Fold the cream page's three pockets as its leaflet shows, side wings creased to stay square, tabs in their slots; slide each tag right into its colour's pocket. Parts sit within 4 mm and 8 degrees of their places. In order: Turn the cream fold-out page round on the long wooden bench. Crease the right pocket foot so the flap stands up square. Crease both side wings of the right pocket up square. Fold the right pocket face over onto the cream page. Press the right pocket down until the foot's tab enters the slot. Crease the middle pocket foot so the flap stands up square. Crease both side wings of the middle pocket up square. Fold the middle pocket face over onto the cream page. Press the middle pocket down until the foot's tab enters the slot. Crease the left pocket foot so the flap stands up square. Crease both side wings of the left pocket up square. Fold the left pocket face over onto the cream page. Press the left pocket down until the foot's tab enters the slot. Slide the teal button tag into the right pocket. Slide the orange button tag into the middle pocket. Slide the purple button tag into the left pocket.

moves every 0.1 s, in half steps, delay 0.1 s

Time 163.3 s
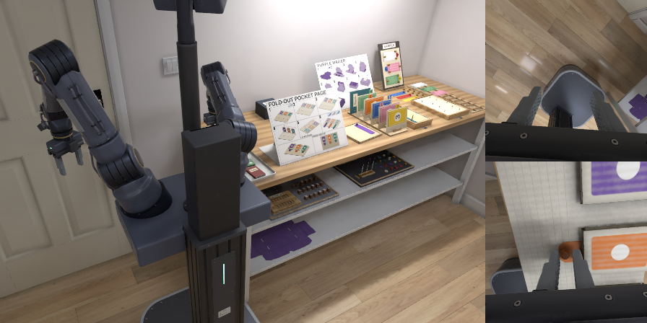C532 R472728681500600500588500548017e477624617 L354685535500600500546500589065e385573488

R500430498500506500500
R502410498500514500500
R502394498500530500500e494448473
R502386498500546500500e491452469
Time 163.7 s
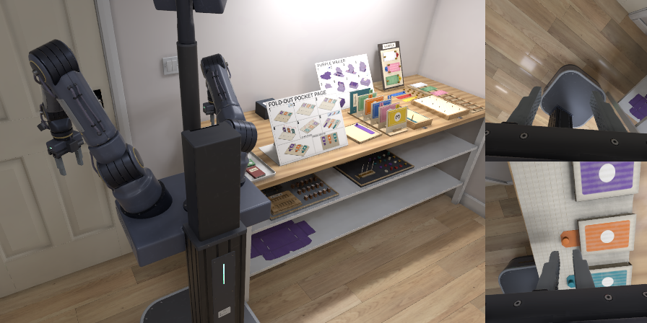C532 R472712681500600500591500541017e477616613 L354685535500600500546500589065e385573488

R500386498500554500500e494458473
R500388500500558500500e498462474
R500394498500554500500e499468478
R499404496500550500500e498474480
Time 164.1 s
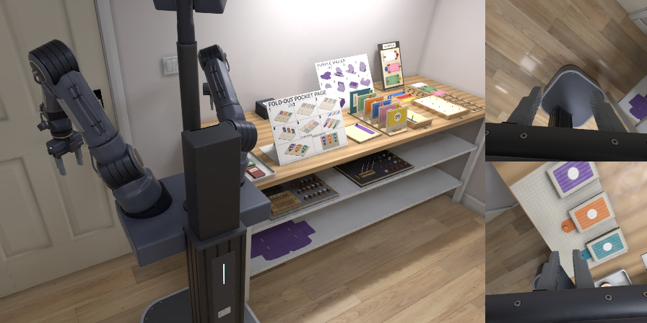C532 R472688681500600500600500502017e476605607 L353685535500600500546500589065e385573488

R493430487500538500500e494480481
R488460482500524500500e492484483
R491482486498514500500e494492491
hold
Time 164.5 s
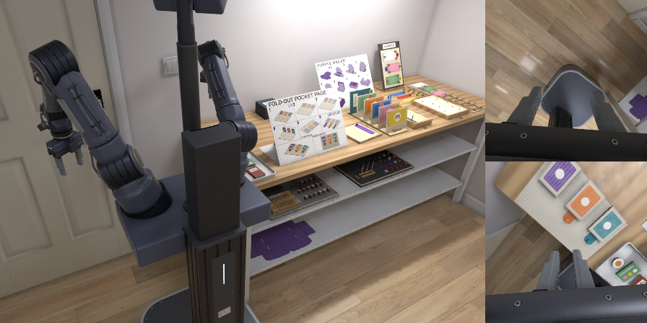C532 R470675678500600500597500477017e475600602 L353685535500600500546500589065e385573488

R502500498500500500500
hold
hold
B499500500
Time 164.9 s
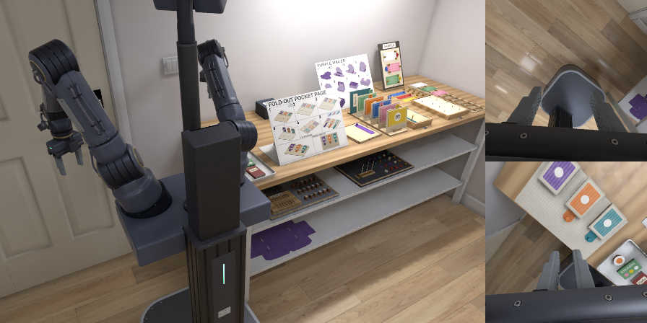C532 R470675678500600500597500476017e475599602 L353685535500600500546500589065e385572488

B491497500
B478491500
B464485500
B454482499
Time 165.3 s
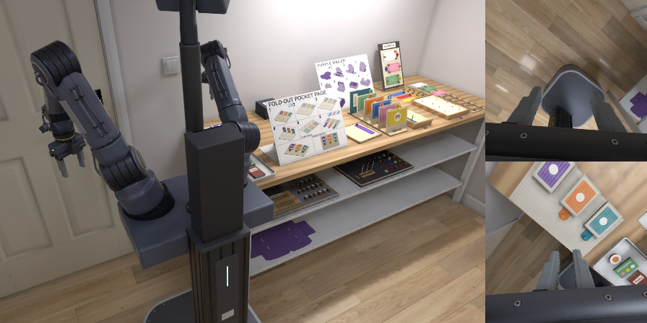C532 R475675674501600500597499477017e478599598 L358686531500600500546500589065e389572485

B450481499
B453482499
B463485500
B476490500
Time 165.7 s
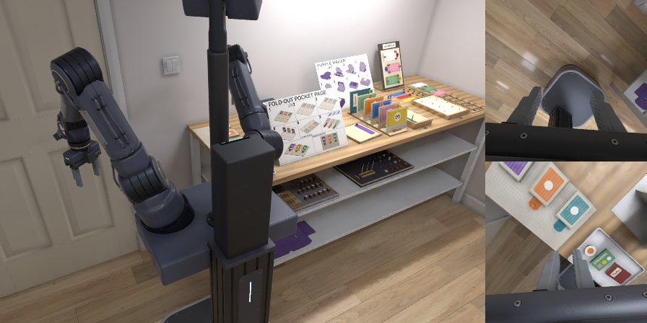C532 R493674660500600500597500476017e495599585 L376685517500600500547500588065e406572472

R498500502
B499495500
B501488500
B500479500
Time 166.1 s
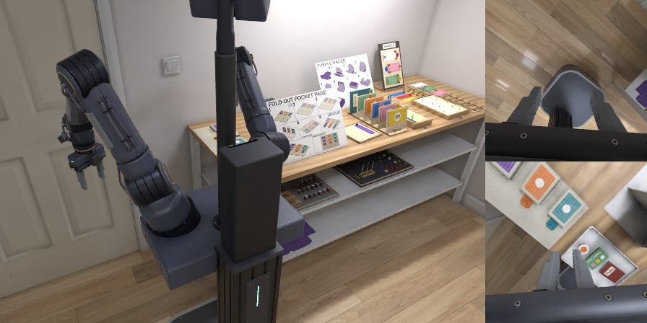C532 R496675658500600500597500476017e501599582 L379686516500600500547500588065e411572468

B499471500
B499464500
B500457500
B500450500
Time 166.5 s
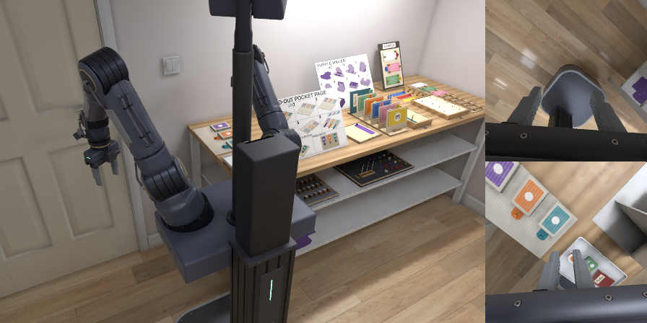C532 R509675665500600500597500476017e511599587 L392685522500600500547500588065e421572473

B500446500
B500441500
B499436500
B499432500
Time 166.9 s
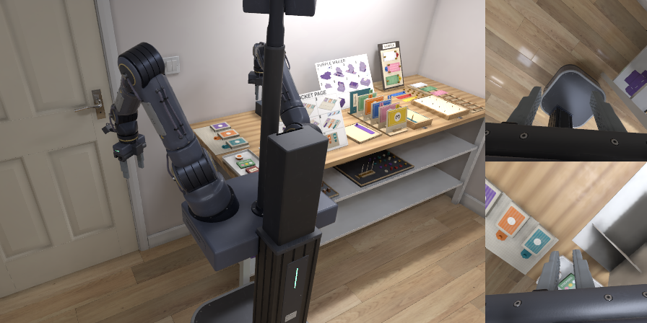C532 R530675677500600500597500476017e531599598 L413685534500600500547500588065e442572485

B500431501
B500428501
B499427500
B499429500
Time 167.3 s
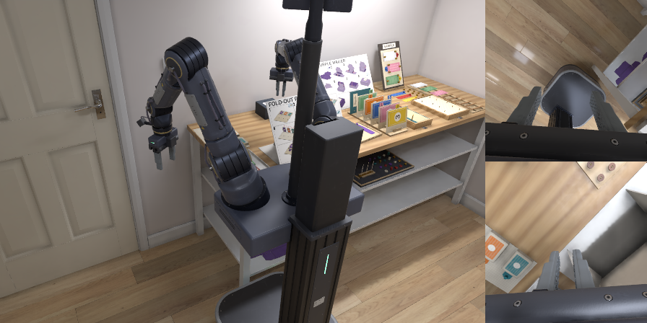C532 R556675692500600500597500477017e558599613 L439685549500600500546500589065e468572499

B500431500
B500431500
B500434500
B499438500
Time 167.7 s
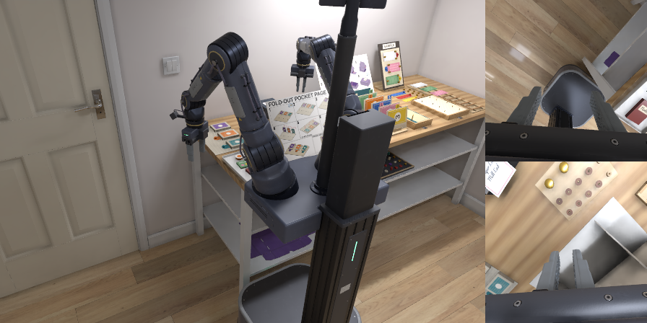C532 R582675706500600500597500476017e584599628 L465685563500600500546500589065e494572514

B499442501
B500448500
B500455500
B500462500
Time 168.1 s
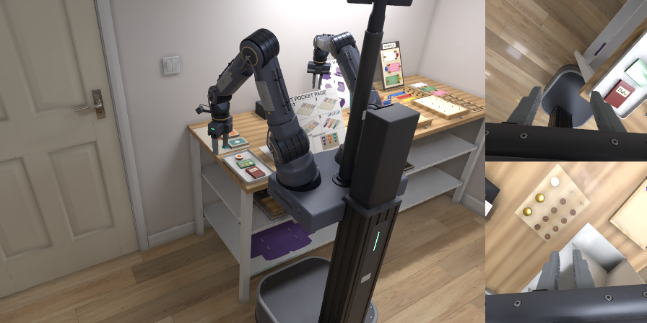C532 R604675718500600500597500477017e606599640 L487685575500600500546500589065e516572526

B500470501
B500477500
B499485500
B500492500
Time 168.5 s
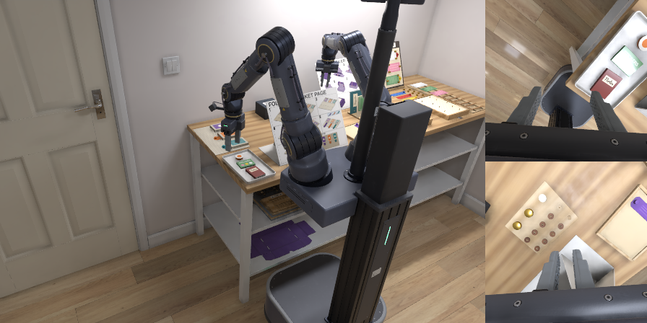C532 R614675724500600500597500477017e618599647 L497685581500600500546500589065e528572533

hold
hold
hold
hold
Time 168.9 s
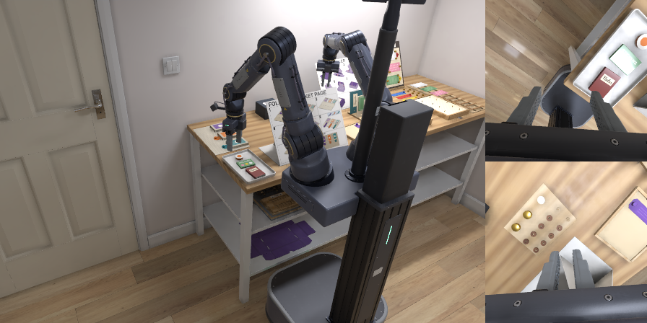C532 R614675725500600500597500477017e620599648 L498685581500600500546500589065e530572534

hold
hold
R526498496
R554496496500502500500
R585492495500512500500
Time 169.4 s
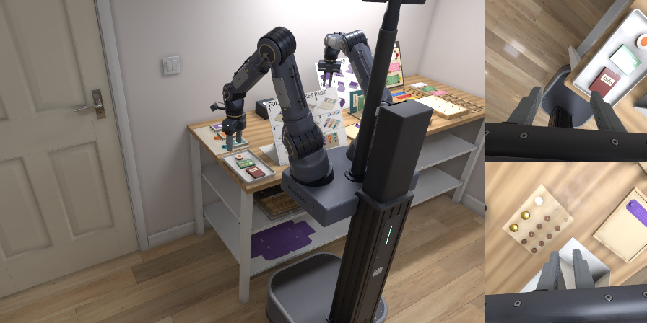C532 R618675724500600500597500476017e620599648 L498685581500600500546500589065e530572534

R603492494500524500500
R621496492500538500500
R629500492500550500500
R629508492500554500500
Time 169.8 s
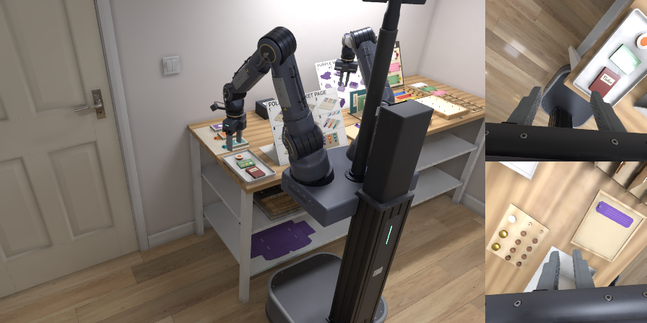C532 R641674724500600500590500456017e629596648 L498685581500600500546500589065e530572534

R621524492500554500500
R593560494500552500500e521530528
R554592496500546500500
R524600497502532500500
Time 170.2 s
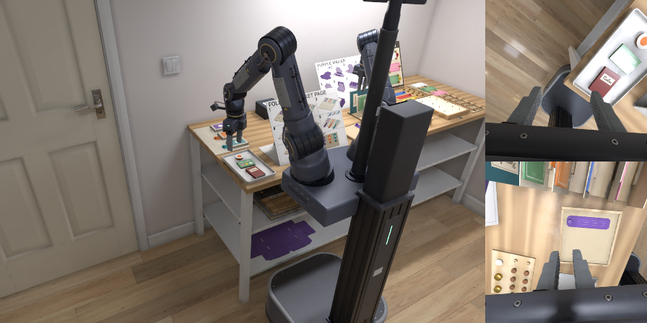C532 R663683723499600500566500425017e637599653 L498685581500600500546500589065e530572534

R508586498502516500500
R502566498500506498500
R500548498500502500500
R498524498
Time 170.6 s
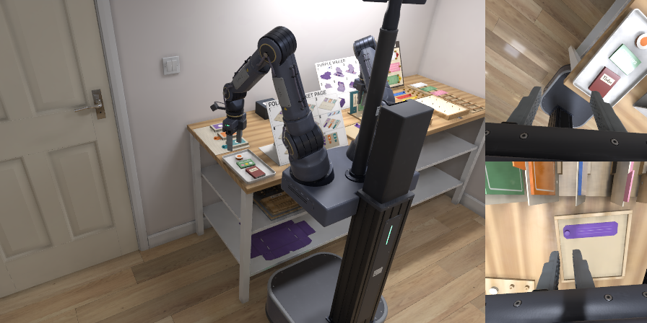C532 R665701723500600499557499418017e637607658 L498685581500600500546500589065e530572534

R499506496
hold
hold
hold
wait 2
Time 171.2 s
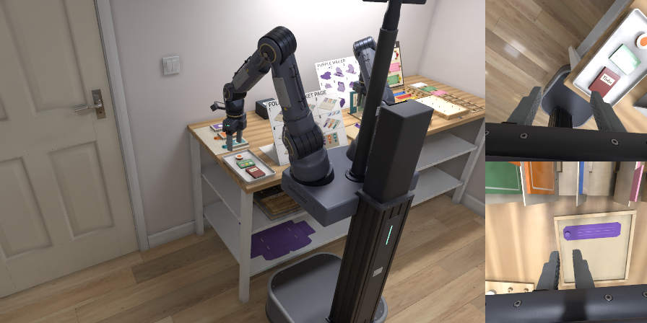C532 R665703723500600500557500418017e637608659 L498685581500600500546500589065e530572534

R498498498
hold
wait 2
R501528494
R502560489
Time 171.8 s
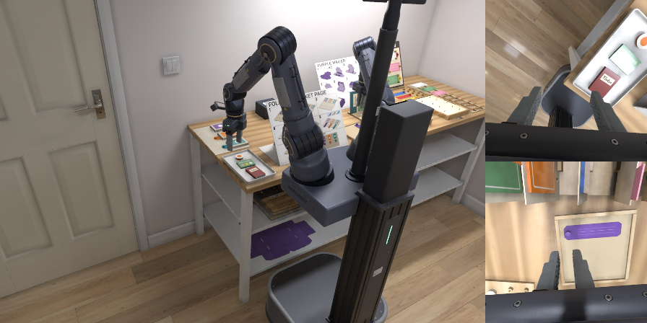C532 R665703723500600500557500418017e637608659 L498685581500600500546500589065e530572534

R502578491
R501582496500502500500
R502570498e495548522
R502554498e495538515
